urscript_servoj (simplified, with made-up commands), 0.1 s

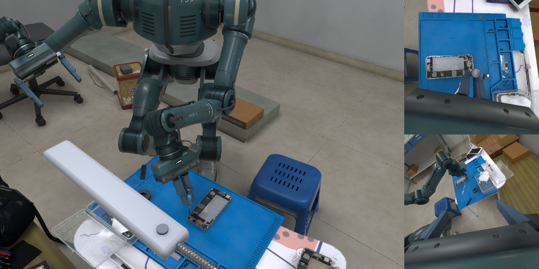R joints 21 51 3 117 -84 84 -13, 435 -238 755, 34 72 -60, 78 -57 -24, 110. L joints 42 -6 -24 70 -17 -100 65, 596 137 564, 33 36 -87, 73 -69 -1, 9. Torso joints 99. Camera 1133 235 1196, -78 -9 -61, -13 99 2
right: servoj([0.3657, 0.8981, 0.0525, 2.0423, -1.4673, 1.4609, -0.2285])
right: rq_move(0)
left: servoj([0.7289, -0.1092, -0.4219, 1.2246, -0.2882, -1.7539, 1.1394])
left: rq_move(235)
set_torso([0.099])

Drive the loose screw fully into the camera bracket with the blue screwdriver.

right: servoj([0.3666, 0.8981, 0.0521, 2.0424, -1.4673, 1.4611, -0.2277])
left: servoj([0.6806, -0.0526, -0.4383, 1.3351, -0.2084, -1.7098, 0.9643])
left: rq_move(255)
